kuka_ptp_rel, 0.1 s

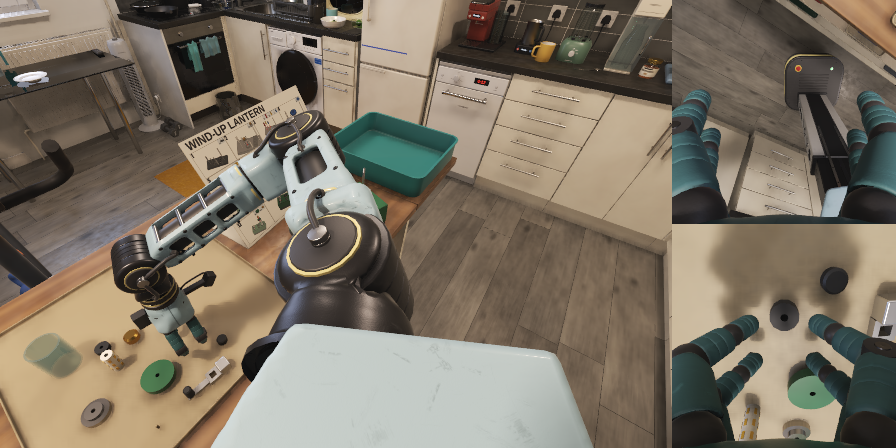R joints 68 77 -94 112 -105 69 80, 390 -342 35, 0 0 -100, -75 66 0, 38, tips 19 -27 130, 19 27 131, -19 27 131, -19 -27 131. L joints 125 68 -94 129 -61 103 -26, 329 227 344, 0 0 -100, 0 -100 0, 112, tips 19 66 131, 19 -66 131, -19 -66 131, -19 66 131. Torso joints 802. Base. Head -83 44. Camera 63 -82 626, 9 -71 -69, -99 -12 0

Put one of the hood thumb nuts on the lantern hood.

R: PTP_REL {A1 -0.12, A2 -0.06, A3 0.00, A4 -0.06, A5 -0.08, A6 -0.10, A7 0.19}
R: GRIP(17.3)
R: SET_thumb({thumb_x 0.0, thumb_y 3.5, thumb_z 0.0})
R: SET_index({index_x 0.0, index_y -3.4, index_z 0.0})
R: SET_middle({middle_x 0.0, middle_y -3.4, middle_z 0.0})
R: SET_ring({ring_x 0.0, ring_y 3.4, ring_z 0.0})
